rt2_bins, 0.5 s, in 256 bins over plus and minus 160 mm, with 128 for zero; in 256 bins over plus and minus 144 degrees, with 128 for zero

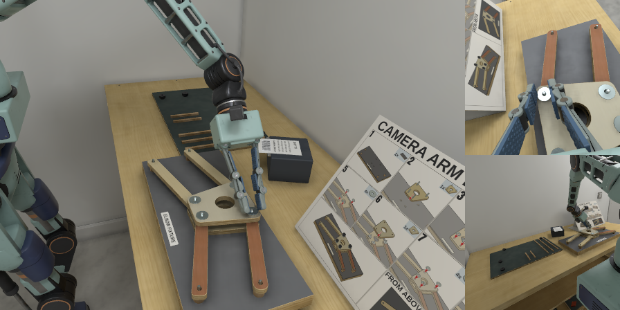R 548 -423 98, 0 -69 -72, -100 1 0, 22. Base. Camera 302 -897 541, 33 78 -53, 93 -36 5

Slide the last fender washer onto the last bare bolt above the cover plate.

0 128 128 127 128 128 128 186 128 128 128
